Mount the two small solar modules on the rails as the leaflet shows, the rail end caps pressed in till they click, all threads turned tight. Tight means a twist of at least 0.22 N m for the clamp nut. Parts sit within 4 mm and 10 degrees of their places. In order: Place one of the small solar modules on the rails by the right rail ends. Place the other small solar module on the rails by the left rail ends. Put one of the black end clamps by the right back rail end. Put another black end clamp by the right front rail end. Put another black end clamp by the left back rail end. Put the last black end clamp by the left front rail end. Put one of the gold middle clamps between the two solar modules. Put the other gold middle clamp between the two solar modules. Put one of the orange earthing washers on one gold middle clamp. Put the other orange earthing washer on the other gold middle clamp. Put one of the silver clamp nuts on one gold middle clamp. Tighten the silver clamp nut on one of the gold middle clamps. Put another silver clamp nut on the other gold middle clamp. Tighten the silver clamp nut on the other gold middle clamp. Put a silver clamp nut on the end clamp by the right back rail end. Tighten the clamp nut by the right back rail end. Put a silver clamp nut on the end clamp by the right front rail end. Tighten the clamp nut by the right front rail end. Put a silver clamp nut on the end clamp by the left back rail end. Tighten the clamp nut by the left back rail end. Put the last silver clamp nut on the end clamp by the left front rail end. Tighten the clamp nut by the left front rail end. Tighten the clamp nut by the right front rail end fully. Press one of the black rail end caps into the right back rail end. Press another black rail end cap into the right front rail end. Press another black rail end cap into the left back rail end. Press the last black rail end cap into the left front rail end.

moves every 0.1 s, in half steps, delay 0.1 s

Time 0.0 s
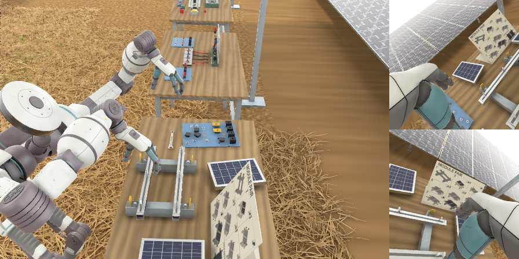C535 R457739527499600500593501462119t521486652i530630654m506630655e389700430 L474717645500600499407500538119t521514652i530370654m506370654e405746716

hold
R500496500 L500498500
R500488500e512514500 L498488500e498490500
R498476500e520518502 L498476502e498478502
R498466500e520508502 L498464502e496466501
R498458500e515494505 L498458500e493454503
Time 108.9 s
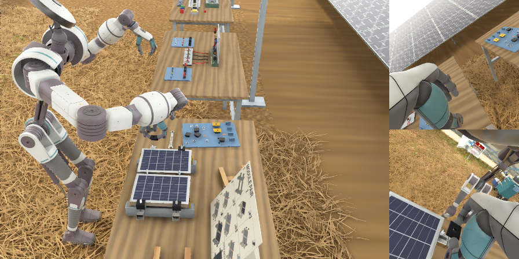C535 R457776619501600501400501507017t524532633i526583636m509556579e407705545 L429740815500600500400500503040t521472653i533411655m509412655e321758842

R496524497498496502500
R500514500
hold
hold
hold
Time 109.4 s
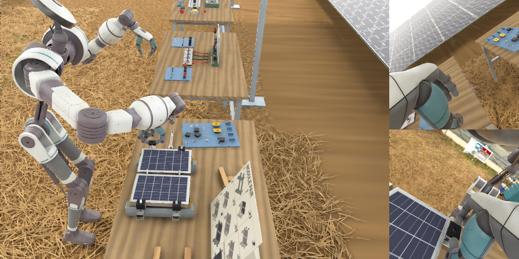C535 R456781618500600500400500504017t524532633i526583636m509556579e408706545 L429740815500600500400500503040t521472653i533411655m509412655e321757842

R500502498
R500504498
R498508500
R498510500500498500500
R498512500
R500514500
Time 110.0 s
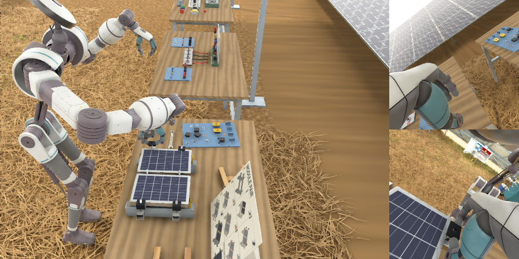C535 R456783618500600500400500503017t524532633i526583636m509556579e408707545 L429740815500600500400500503040t521472653i533411655m509412655e321757842

R500516500
R500518498
R500518500
R500518500
R500514500
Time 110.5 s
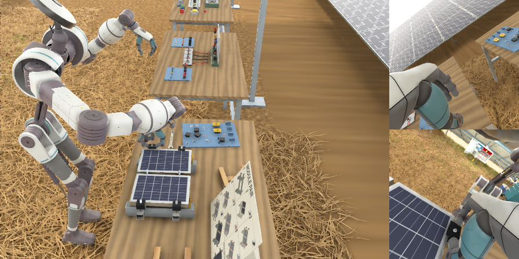C535 R456787618500600500400500503017t524532633i526583636m509556579e408709546 L429740815500600500400500503040t521472653i533411655m509412655e321757842

R500510500
hold
hold
Rt500505498i501493497
Rt500502499i500498499
Rt500499500i500501500
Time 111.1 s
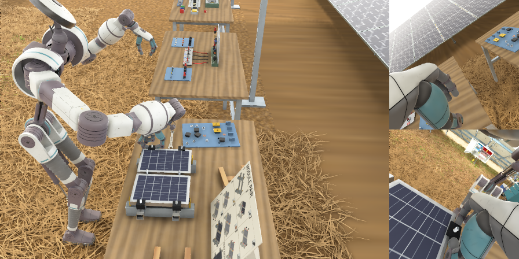C535 R456789618500600500400500503017t524532633i526583635m509556579e408710546 L429740815500600500400500503040t521472653i533411655m509412655e321757842

hold
Rt500499500
Rt500499500i500501500
Rt500496500i500503500
Rt500492502i499507500m500499504
Rt500494500m500499508
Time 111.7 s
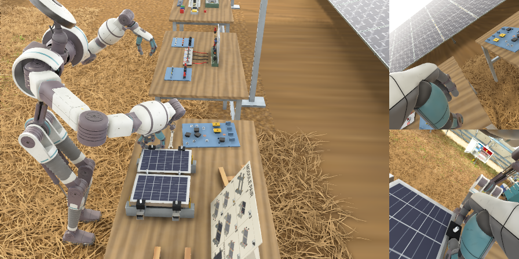C535 R456789618500600500400500503021t524529633i525586636m509556579e408710546 L429740815500600500400500503040t521472653i533411655m509412655e321757842

Rt500499499i499503499m500498509
Rm500500508
Rm500500506
R500496500m500501504e500490500
R502484500500502500500
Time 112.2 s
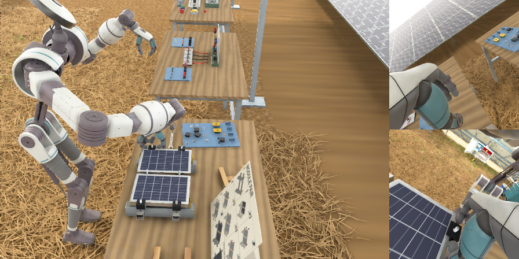C535 R456789618500600500400500503027t524525633i525591635m509554591e408710546 L429740815500600500400500503040t521472653i533411655m509412655e321757842

R505470505500508500500t500499500i500501500
R512456512502524500500
R527442521502540500500
R545442533500558500500e507480505
R561456548500572500500e514486511
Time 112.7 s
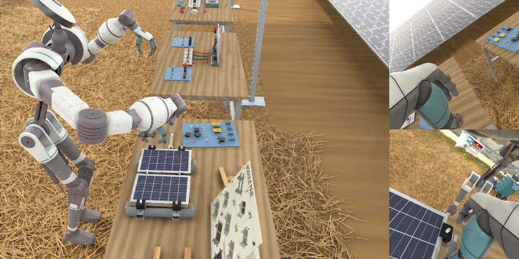C535 R460778621500600500403500524029t524524633i525592635m509555593e408705546 L429740815500600500400500503040t521472653i533411655m509412655e321757842

R575480558502578500500e518498515
R582506564502580500500e519510520
R588516567502582498500e518512522
R586522566502582498500e515514519
R586526566503580496500e515514517
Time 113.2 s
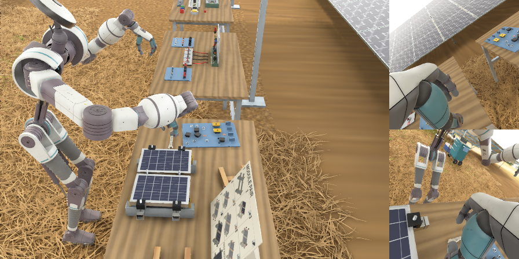C535 R480776637499600499443500582029t524524633i525592635m509555593e414706552 L430740815500600500400500503040t521472653i533411655m509412655e321757842

R586524566503580496500e515510517
R585526568503582496500e517504519
R588524567501582496500e518496522
R585526568501582496500e525488529
R583524568501580494500e530476536
